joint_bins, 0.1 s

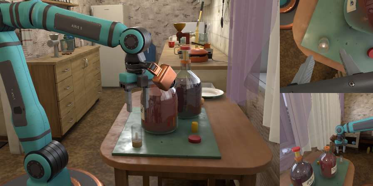R joints -1 -18 122 0 76 38, 465 7 155, 0 1 -100, 61 79 0, 56. Camera 762 -828 442, -31 91 -26, 95 32 -3

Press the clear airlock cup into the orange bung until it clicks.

129 128 130 128 126 127 130
